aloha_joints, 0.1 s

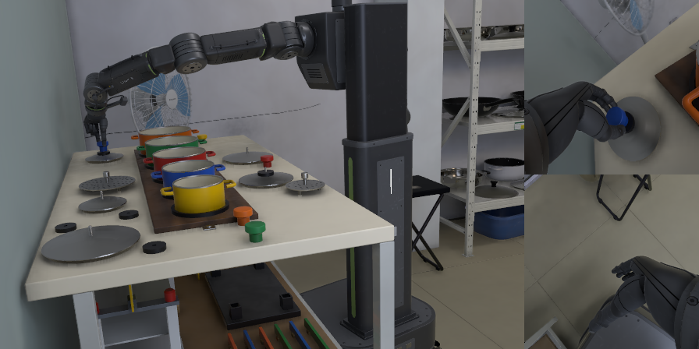R joints 7 22 -57 24 131 -12 27, 276 -276 441, 27 72 -64, 10 -68 -73, 81, tips 13 -10 103, 18 89 104, 3 90 105, -11 90 102, -24 88 86. L joints 64 87 -92 40 149 -55 -73, 361 731 909, 0 0 -100, -100 8 0, 31, tips 14 -18 104, 20 -62 105, 5 -62 105, -9 -36 47, -18 -35 43. Torso joints 729. Base. Camera -1332 1123 1177, 84 -48 -24, -51 -86 -6
[1.114, 1.522, -1.602, 0.693, 2.597, -0.956, -1.272, 0.38, 0.014, -0.018, 0.104, 0.020, -0.062, 0.105, 0.005, -0.062, 0.105, -0.009, -0.036, 0.047, -0.018, -0.035, 0.043, 0.121, 0.388, -0.989, 0.424, 2.281, -0.211, 0.468, 1.00, 0.013, -0.010, 0.103, 0.018, 0.089, 0.104, 0.003, 0.090, 0.105, -0.011, 0.090, 0.102, -0.024, 0.088, 0.086, 0.729, 0.000, 0.000, 0.000]

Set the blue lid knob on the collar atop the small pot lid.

[1.104, 1.629, -1.586, 0.945, 2.403, -0.707, -0.873, 0.41, 0.013, -0.017, 0.104, 0.020, -0.064, 0.105, 0.005, -0.064, 0.105, -0.009, -0.036, 0.046, -0.018, -0.035, 0.043, 0.120, 0.390, -0.991, 0.429, 2.281, -0.209, 0.472, 1.00, 0.013, -0.010, 0.103, 0.018, 0.089, 0.104, 0.003, 0.090, 0.105, -0.011, 0.090, 0.102, -0.024, 0.088, 0.086, 0.729, 0.000, 0.000, 0.000]
